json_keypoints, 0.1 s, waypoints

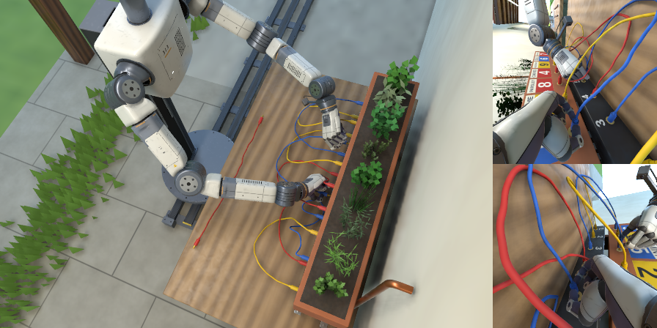R 719 -196 30, 66 -3 -75, 4 100 0, 3, tips 17 33 108, 19 56 109, 6 45 62, -10 43 55, -22 42 51. L 737 -23 129, 72 -6 -70, 9 100 0, 3, tips 18 -33 106, 18 -58 108, 6 -45 62, -10 -43 56, -22 -42 50. Base. Camera 746 -736 1422, -23 37 -90, 94 32 -10
{"right": {"points": [639.9, -192.6, 119.5, 719.0, -207.8, 29.8, 719.9, -184.6, 29.7], "thumb": [16.8, 32.6, 107.7], "index": [18.6, 56.4, 109.4], "middle": [6.3, 45.3, 62.4], "ring": [-10.1, 42.8, 55.5], "little": [-21.8, 41.7, 50.6]}, "left": {"points": [651.3, -15.4, 212.9, 738.1, -11.4, 129.3, 736.1, -34.5, 129.3], "thumb": [17.6, -33.4, 106.5], "index": [18.3, -57.9, 108.4], "middle": [6.3, -45.2, 62.5], "ring": [-9.8, -43.3, 55.6], "little": [-21.9, -41.9, 50.5]}, "base": [0.0, 0.0, 0.000]}

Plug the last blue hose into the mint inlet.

{"right": {"points": [644.3, -193.4, 120.9, 722.8, -207.2, 30.6, 723.7, -187.2, 30.6], "thumb": [18.6, 46.6, 99.6], "index": [21.6, 42.5, 100.2], "middle": [6.3, 44.5, 63.4], "ring": [-10.6, 42.3, 55.7], "little": [-21.4, 41.7, 50.6]}, "left": {"points": [653.7, -15.6, 213.0, 740.8, -12.9, 129.9, 739.0, -32.8, 129.8], "thumb": [17.6, -37.5, 104.4], "index": [19.4, -51.9, 105.3], "middle": [6.3, -44.9, 63.0], "ring": [-9.9, -43.5, 55.4], "little": [-21.3, -41.4, 50.8]}, "base": [0.1, 0.1, 0.001]}
